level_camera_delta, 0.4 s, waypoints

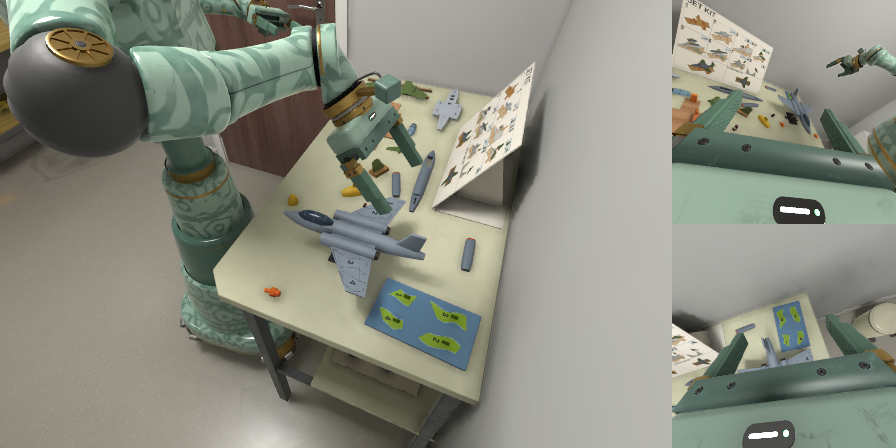R 88 379 419, 56 76 -32, -50 1 -87, 110. L -134 411 1073, 70 12 -70, -63 -35 -69, 110. Base. Camera 1540, -1 75 66, 100 2 0

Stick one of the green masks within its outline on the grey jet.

R500592500 L500500500500500500500 B500500500
